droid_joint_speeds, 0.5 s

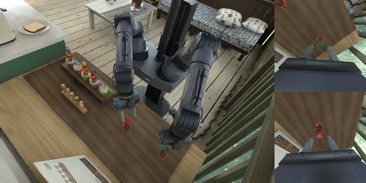R joints -37 68 5 45 -10 65 -34, 550 217 911, 8 29 -95, -97 25 0, 50. L joints 8 37 -22 66 -6 70 21, 533 441 909, 0 0 -100, -70 71 0, 50. Torso joints 447. Base. Camera 888 457 1577, -55 -36 -75, -66 74 13

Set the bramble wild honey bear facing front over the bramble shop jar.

[-0.01, 0.06, 0.00, -0.07, 0.00, 0.01, 0.01, 0.54, 0.02, 0.02, 0.00, -0.01, 0.02, -0.01, 0.01, 0.55, 0.000, 0.000, 0.000, 0.000]
